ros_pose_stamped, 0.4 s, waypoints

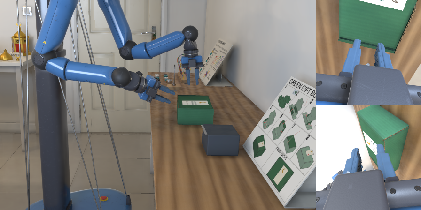R 426 -153 930, 84 37 -40, -42 -1 -91, 30. L 529 77 946, 11 0 -99, -99 -3 -11, 28. Base. Camera 456 -1642 1304, -5 96 -27, 100 6 2
right_pose: {position: {x: 0.4260, y: -0.1529, z: 0.9300}, orientation: {x: -0.661, y: 0.512, z: -0.263, w: 0.481}}
right_gripper: {position: 0.0302}
left_pose: {position: {x: 0.5292, y: 0.0772, z: 0.9457}, orientation: {x: -0.717, y: 0.695, z: -0.039, w: 0.037}}
left_gripper: {position: 0.0280}
base: {forward: 0.0000, left: 0.0000, turn_left: 0.000}

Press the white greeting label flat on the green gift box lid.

right_pose: {position: {x: 0.4259, y: -0.1534, z: 0.9299}, orientation: {x: -0.661, y: 0.512, z: -0.264, w: 0.481}}
left_pose: {position: {x: 0.5334, y: 0.1330, z: 0.9617}, orientation: {x: -0.717, y: 0.695, z: -0.037, w: 0.039}}
base: {forward: -0.0001, left: 0.0000, turn_left: 0.000}
